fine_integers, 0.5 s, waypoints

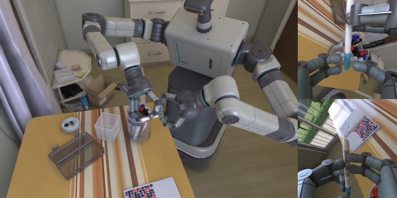R 714 42 909, 41 67 -62, 28 -74 -61, 4, tips 0 -11 129, 12 9 129, -12 9 130. L 646 45 879, 27 -74 -62, -41 -67 62, 17, tips 0 17 128, 12 -17 130, -12 -17 130. Camera 1119 280 1412, -64 -39 -66, -54 84 3
71358,4154,90861,-23197,-1488,-6507,373,0,-1148,12872,1151,942,12947,-1152,929,12958,64592,4541,87910,22672,-3607,5437,1694,0,1704,12799,1152,-1700,12958,-1151,-1700,12958

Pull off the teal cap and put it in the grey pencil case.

71349,4159,90876,-23194,-1489,-6510,0,0,78,12189,1152,-223,12256,-1152,-241,12266,64864,3937,87380,22674,-3600,5455,1800,0,1701,12912,1152,-1593,13037,-1151,-1593,13037
